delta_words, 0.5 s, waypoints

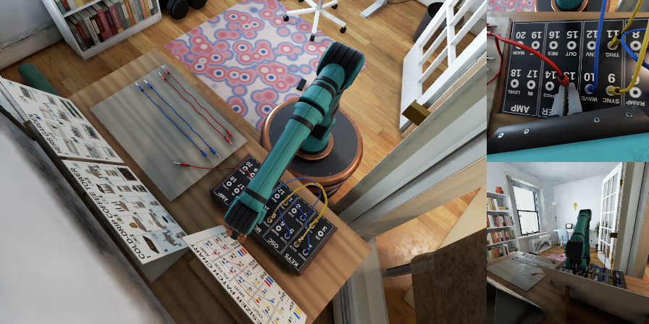R 96 1026 337, 22 87 45, 89 1 -46, 5. Base. Camera 1113, 5 89 44, 100 -6 0

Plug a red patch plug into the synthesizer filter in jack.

R left 6 up 33 away 16 tipnear 21 ccw 11 tipright 10 close 5 B500500500
